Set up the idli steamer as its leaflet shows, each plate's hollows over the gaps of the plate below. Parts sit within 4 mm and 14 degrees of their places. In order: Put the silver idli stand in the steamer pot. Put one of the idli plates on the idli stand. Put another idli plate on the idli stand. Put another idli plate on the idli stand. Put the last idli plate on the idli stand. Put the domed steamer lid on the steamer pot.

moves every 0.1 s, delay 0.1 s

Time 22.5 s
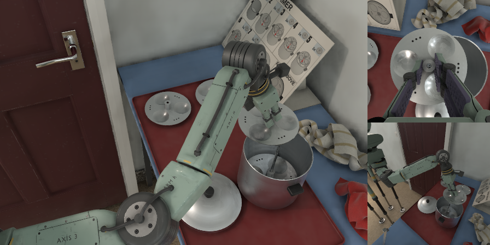C549 R559674404539590521548500412021e489654322

R510504473
R505501486
hold
R500500500500501500500
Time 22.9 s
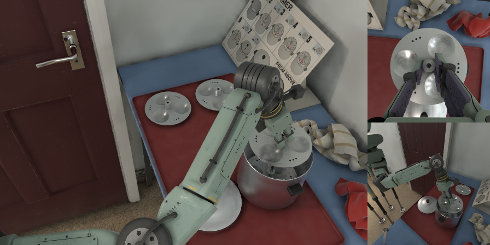C549 R563676392540590520544500410021e490657313

hold
R500499500
R500500500
R500506500
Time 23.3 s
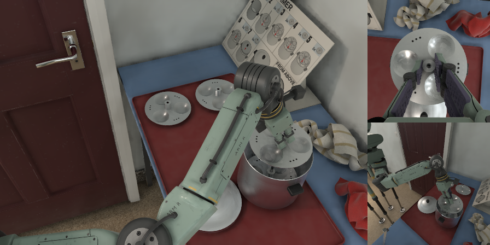C549 R564676392540590519543500410021e490657313

R500513500500501500500
R500515500e501506495
R500515500e501506495
R500518500e501508494
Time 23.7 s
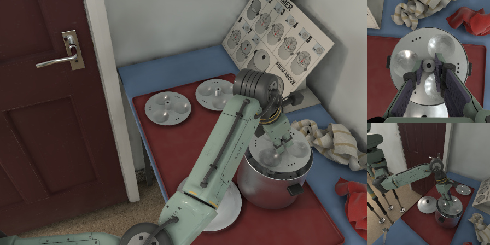C549 R564681392540590519542500409021e490659312

R499526500
R500533500
R500536500
R500537500
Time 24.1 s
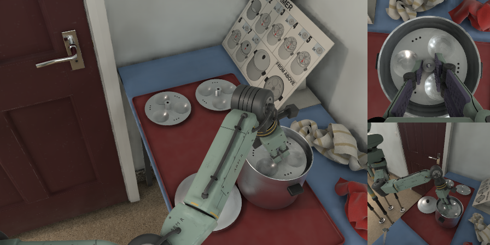C549 R564691392540590519542500409021e491664309

R500535500
R500527500e500511494
R500518500
R499509500
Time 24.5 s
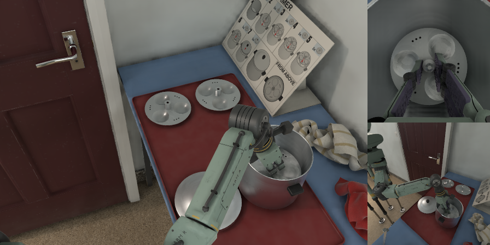C549 R564706392540590519542500409021e492672307

R500505500500500500516
hold
R500499500
hold
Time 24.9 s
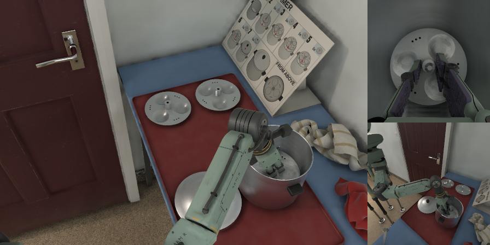C549 R564708392540590519543500409030e492673306

R500499500
hold
hold
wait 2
R500487500
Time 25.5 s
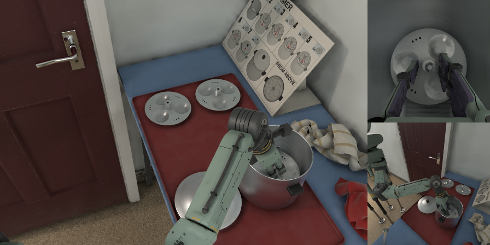C549 R564708392540590519543500410037e492673306

R500473500
R499458500
R499451500500500500511
R498448502500499500500e497471512
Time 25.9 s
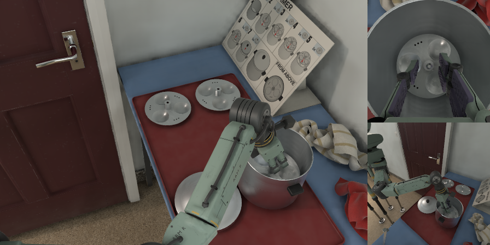C549 R564700392540590519542500409037e492668308

R494449507501496499500e496472510
R483460517501492499500e496480508
R472471527502489498500e498488506
R465484534502487498500e499497504
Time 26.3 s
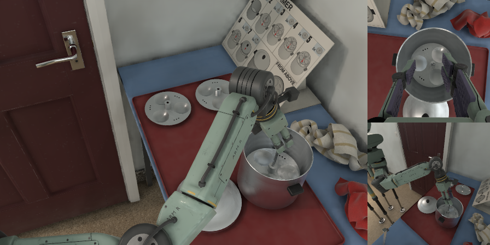C549 R561679394540589521546501411048e490658312

R462494536503487498500e501502504
R461502537503486498500e502507504
R462507537503486498500e502509505
R463512536503487498500e503511508
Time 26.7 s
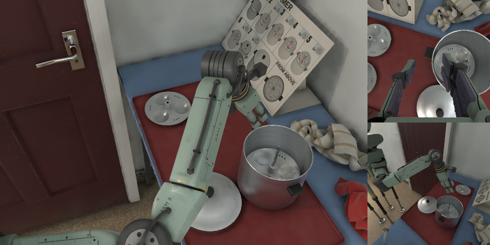C549 R544673410537587533564502423048e490658314

R462515536503487498500e503513509
R462517536503486498500e503515510
R463519534503486499500e502514509
R464521534503487499500
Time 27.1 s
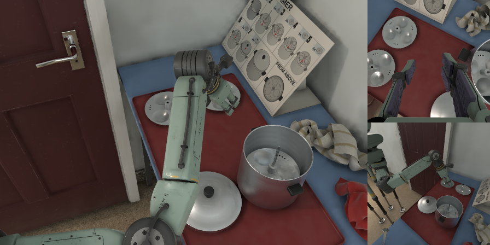C549 R530678423534584542576502435048e491663317

R465522534503487498500
R465523534503486498500
R465524533503486498500
R465526532503486498500e500516514
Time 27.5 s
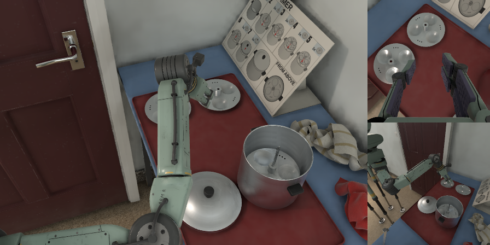C549 R512688439526581552589502454048e492670323

R466527532503487498500
R466526531503487498500
R468526529503488499500
R475520523503490499500
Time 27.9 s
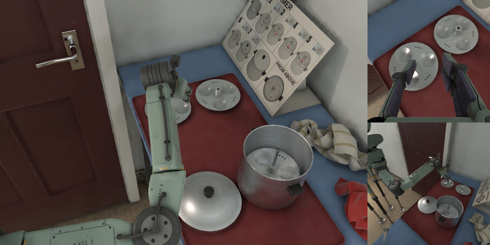C549 R497700453517579560596501472048e491677330

R482515516502493499500
R492508508501496499500
hold
R500500500
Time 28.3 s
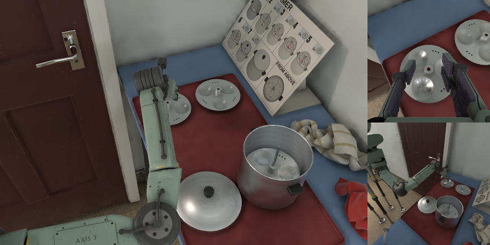C549 R489706460511577563599500483048e490683334

hold
R500502500
R500512500
R500524499
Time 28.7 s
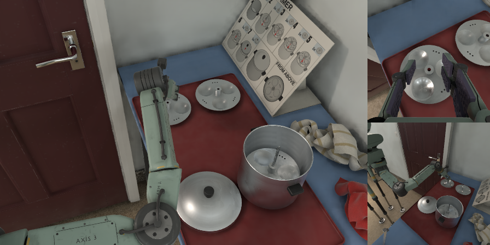C549 R489707460511576563599500483048e490683334

R500528499e500511495
R501524500500500500460e500509495
R501515500500500500460
R501508500500500500460
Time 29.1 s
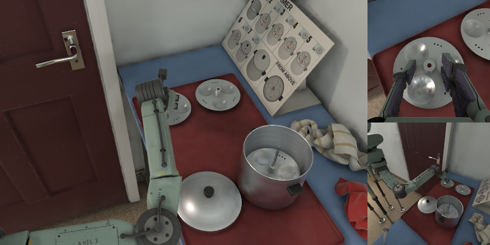C549 R489717460511576563599500483046e490687333

R500503499500500500460
hold
R500500500
hold
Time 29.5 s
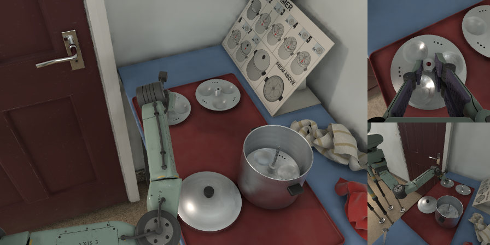C549 R489719460511576564599500483021e490689333

R501498500500501500500
R502487498500503500500
R505474496500506500500
R513463488500511500500
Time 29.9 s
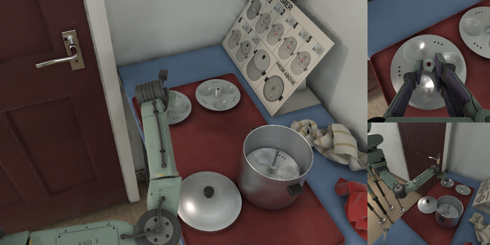C549 R490715460513576563598500480021e490688333

R520460480500515500500
R526461475500516500500
R530464473500516500500e502476486
R533467470500517500500e502477483
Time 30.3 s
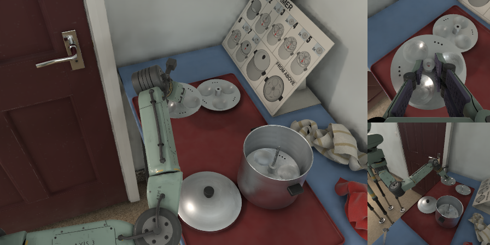C549 R499699451526576559592500460021e491679329

R533471468500517500500e501481482
R535473467500517500500e500482483
R535477467499517500500e499484484
R536477466499517500500e499485486
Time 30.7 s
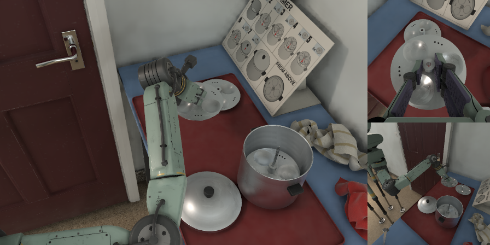C549 R514687438539576551579500439021e492670322

R537479465500516500500e499487485
R537483465500516500500e498486484
R537486464500517500500
R539487463500517499500
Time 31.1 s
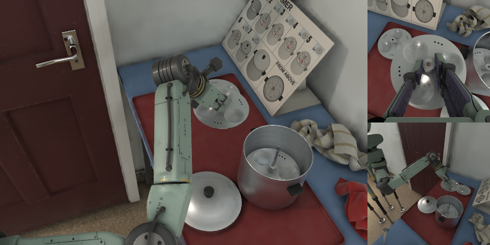C549 R530679423550577540562500421021e491664315

R539489463500516499500
R539493463500517500500
R539495462500517500500e498492491
R538498463499517500500e498493493
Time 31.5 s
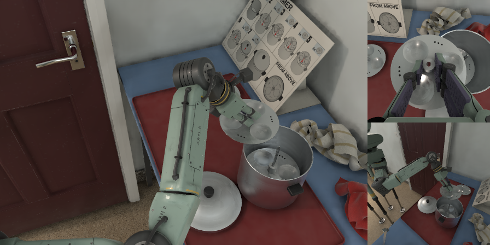C549 R547675407558577527540501409021e491662310

R536500464499516499500e499497495
R529502472500512499500e500499497
R520503480500509499500e499498496
R510502490500505500500e500499500
